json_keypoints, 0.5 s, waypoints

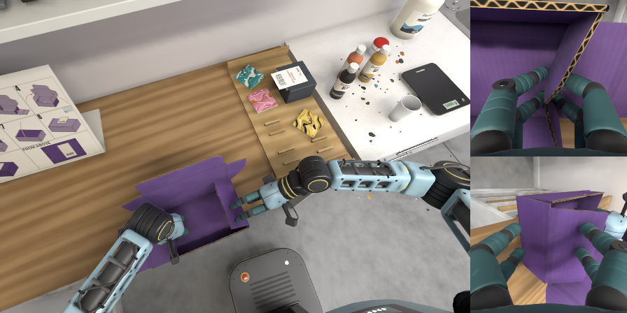R 373 79 979, -4 75 -66, -12 66 75, 71, tips 18 -41 131, 19 46 130, -19 45 131, -19 -41 131. L 382 297 917, 1 1 -100, -11 99 1, 0, tips 19 9 130, 19 -6 130, -19 -6 130, -19 8 130. Base. Camera 276 148 1638, 37 -12 -92, -29 -96 1
{"right": {"points": [378.1, -10.9, 1058.4, 378.7, 48.8, 944.7, 367.9, 108.7, 1012.8], "thumb": [18.5, -41.3, 131.2], "index": [18.6, 46.2, 130.4], "middle": [-18.6, 44.9, 130.7], "ring": [-18.6, -40.9, 130.9]}, "left": {"points": [381.6, 296.1, 1037.0, 381.3, 306.9, 917.0, 383.4, 287.0, 916.9], "thumb": [18.7, 8.6, 130.1], "index": [18.6, -6.2, 130.1], "middle": [-18.6, -6.3, 130.1], "ring": [-18.6, 7.9, 130.4]}, "base": [0.0, 0.0, 0.000]}

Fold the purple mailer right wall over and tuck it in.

{"right": {"points": [374.7, 26.2, 1060.3, 378.2, 72.3, 943.4, 368.4, 130.4, 990.2], "thumb": [18.5, -33.4, 130.7], "index": [18.6, 32.0, 131.0], "middle": [-18.6, 31.4, 130.8], "ring": [-18.6, -28.4, 129.9]}, "left": {"points": [382.9, 297.1, 1025.6, 381.8, 307.4, 905.6, 384.0, 287.5, 905.6], "thumb": [19.0, 0.4, 127.0], "index": [18.6, 5.2, 124.9], "middle": [-18.6, 5.2, 125.6], "ring": [-18.6, -4.6, 125.6]}, "base": [0.1, 0.0, 0.000]}
